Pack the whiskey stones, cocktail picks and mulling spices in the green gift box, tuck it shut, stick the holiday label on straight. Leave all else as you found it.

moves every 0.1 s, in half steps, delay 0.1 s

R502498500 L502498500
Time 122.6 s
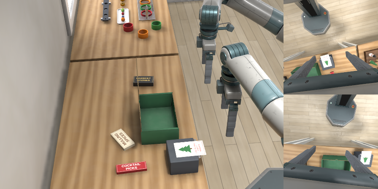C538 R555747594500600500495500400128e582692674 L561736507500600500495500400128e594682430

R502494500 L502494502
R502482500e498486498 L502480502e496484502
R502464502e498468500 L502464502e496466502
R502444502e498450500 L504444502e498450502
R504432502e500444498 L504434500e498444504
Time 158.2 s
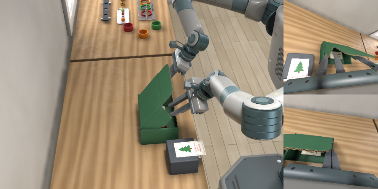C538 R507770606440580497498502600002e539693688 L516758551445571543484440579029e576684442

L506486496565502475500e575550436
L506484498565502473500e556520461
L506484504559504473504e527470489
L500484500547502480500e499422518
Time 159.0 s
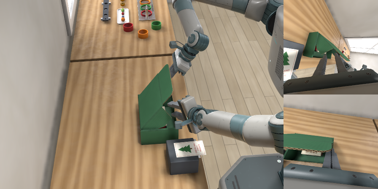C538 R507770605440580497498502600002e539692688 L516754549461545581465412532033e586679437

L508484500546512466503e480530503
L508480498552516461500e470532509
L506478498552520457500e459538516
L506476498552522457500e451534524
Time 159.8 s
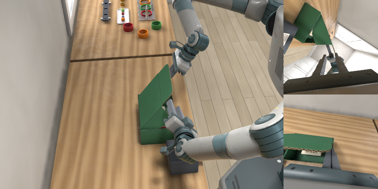C538 R507770605440580498498502600002e539692688 L518748548493503600429430497036e574689443

hold
hold
L502498502
hold
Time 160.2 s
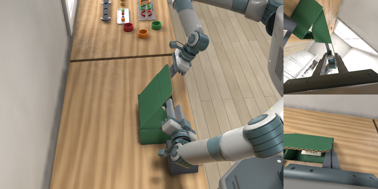C538 R507770605440580498498502600002e539693688 L518748548494501600428431496036e573689443

L500496506502502502504
L499490516508508504500
L497484528512514503505
L496484542514514503500
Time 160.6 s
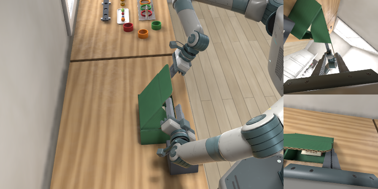C538 R507770605440580498498502600002e539693688 L517746550499497600429430497042e570691445

L498486548510512503500
L500488548
L502492540
L503494526
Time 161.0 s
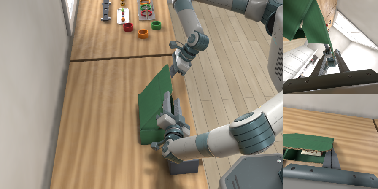C538 R507770605440580498498502600002e539692688 L517745558503493600429429497042e565693450

hold
L502498504500500500500
hold
L502498502500500500460
L502498502500500500460
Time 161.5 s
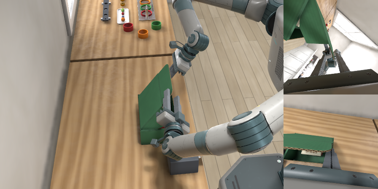C538 R507770605440580498498502600002e539692688 L517745559503493600429429497038e564693451

L504498500500500500463
hold
L504500500
hold
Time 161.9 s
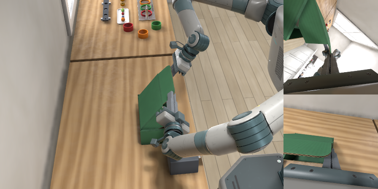C538 R507770605440580497498502600002e539693688 L517744559503493600430429497002e564693451

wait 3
R502496502498502500520 L504502500
R504494502
R518476503 L506502500
R536456502500500500500
R556428501506494498500e510442498
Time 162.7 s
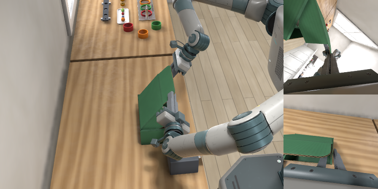C538 R508768606440580497499502600022e540691689 L517745559503493600429429497002e564693451

R570410502512488493500e516418495 L504500500500500502500
R580400502517476489500e526402499 L508506500501500514500
R580402500523468485506e532400498 L514512499500500530500
R566418489529456481500e530410491 L520522499498500548500
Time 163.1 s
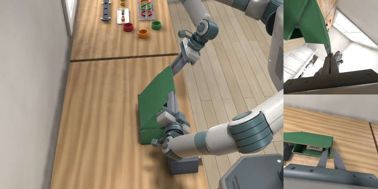C538 R521752606444583497487494599028e543676688 L518746559504493600434425497002e565694450

R543438476533450478509 L524526501499500558500
R518464467531450478500 L524532501497500566500
R502486468527452481509 L522534501497500568500
R492500468523456481500 L518534499498500570500
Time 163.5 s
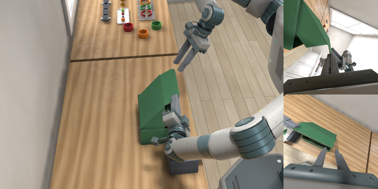C538 R526744601455589499458480589046e545666684 L522751559506496600465406499002e566698447

R486506469519456483509 L516534501498500570500
R482510465519456483500 L514534501498500570500
R478514463517454483509 L512536501497500568500
R478514463517454483500 L510536501497500568500
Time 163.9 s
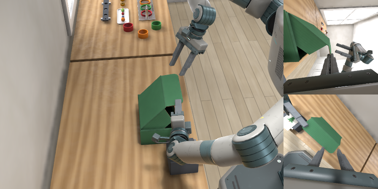C538 R524745596464593499437476574064e543668679 L524757559507500600500400500002e568704445

R476514463515454483509 L508536500497500568500
R478514463513454483500 L504534500497500568500
R478514463513454483509e480520461 L500534500497500568500
R480514465511454483500e482520463 L498532500497500568500
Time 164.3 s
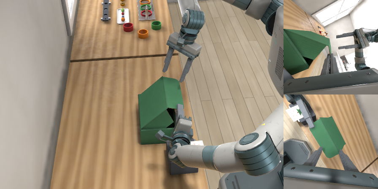C538 R519748589475597499415479549082e539671673 L525764559506505600543410502002e570710444

R482514469509452484506 L496530500497500568500
R485518473509454484500 L496526500499500558500
R487524475507454484500 L494520500498500546500
R485538475505458486500 L496510502499500528500
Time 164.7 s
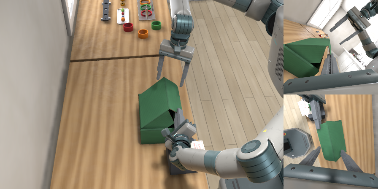C538 R516751584484599500404485526088e536676667 L524768559504507600569428503002e571715443

R485548475503460486500 Le496506504
R487558483503466488500
R494562490503470490480
R498556498
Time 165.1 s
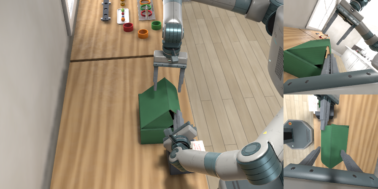C538 R513759579493600500400493503086e533683662 L523769559503508600575434503002e571715443

R500544500500490498500
R502526502
hold
hold
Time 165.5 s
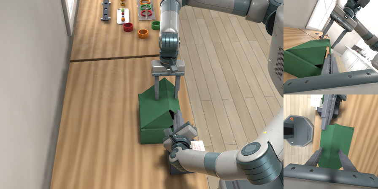C538 R513767579495600500400495496068e532688662 L523770559503508600575434503002e571715443

hold
hold
hold
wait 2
L502496502500500502510
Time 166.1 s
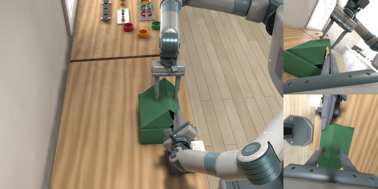C538 R513767579495600500400495496068e532688662 L523770559503508600575434503003e571715443

hold
hold
hold
R500500502 L501496488500500496500
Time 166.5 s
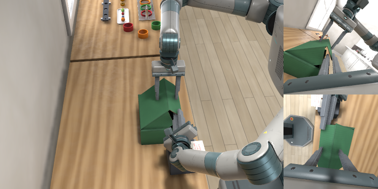C538 R513767579495600500400495496069e532688662 L523769559503508600575434503012e572715443

L500490460501500490500
L485476439503494490500
L459458432508484498500
L423442448510468509503
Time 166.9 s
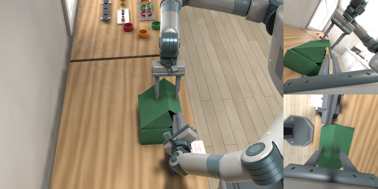C538 R513767579495600500400495496069e532688662 L519765549498505600573431505012e575713439

L390434469513450517500
L367436485511438519496
L355448483507430516500
L353464475501428510496
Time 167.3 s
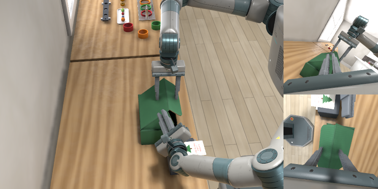C538 R513767579495600500400495496069e532688662 L500756545468498595575438524008e581717436

L360486469492432502500
L378504470488440495495
L413516476487454489500
L441522487489468487500
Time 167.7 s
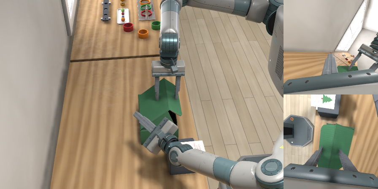C538 R513767579495600500400495496069e532688662 L477755540435504576559439553000e583728436

L462522494489478487500
L466522500489484487500e503584524
L468522498489484487500e505594530
L468528498491484484500e502596538
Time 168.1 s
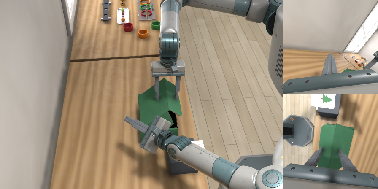C538 R513767579495600500400495496069e532688662 L471759539429515569548438563000e585741439

L456548498485480473500e481580551
L446576505480476457500e453554562
L443596515473478443500
L449606525473480437500
